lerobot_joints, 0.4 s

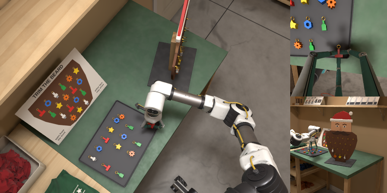R joints 37 37 -41 94 -128 98 -45, 505 -166 45, 2 6 -100, -16 -98 -6, 11, tips 0 -10 198, 9 5 198, -14 8 199. Torso joints 499. Base. Camera 195 87 1415, 31 -22 -93, -66 -75 -3
{"j1.pos": 37.0, "j2.pos": 36.9, "j3.pos": -40.5, "j4.pos": 94.3, "j5.pos": -127.7, "j6.pos": 98.3, "j7.pos": -45.2, "grip.pos": 6, "thumb_x.pos": 0.0, "thumb_y.pos": -9.6, "thumb_z.pos": 198.4, "index_x.pos": 9.0, "index_y.pos": 5.3, "index_z.pos": 197.7, "middle_x.pos": -13.8, "middle_y.pos": 8.3, "middle_z.pos": 199.2, "t1.pos": 499.4, "forward.pos": 0.0, "left.pos": 0.0, "turn_left.pos": 0.0}

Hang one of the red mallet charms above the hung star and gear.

{"j1.pos": 18.7, "j2.pos": 57.0, "j3.pos": -25.9, "j4.pos": 105.6, "j5.pos": -106.4, "j6.pos": 79.8, "j7.pos": -64.6, "grip.pos": 0, "thumb_x.pos": 0.0, "thumb_y.pos": -2.0, "thumb_z.pos": 196.3, "index_x.pos": 0.0, "index_y.pos": 5.3, "index_z.pos": 195.6, "middle_x.pos": 0.6, "middle_y.pos": -2.5, "middle_z.pos": 193.2, "t1.pos": 499.7, "forward.pos": 0.0, "left.pos": -0.1, "turn_left.pos": 0.0}
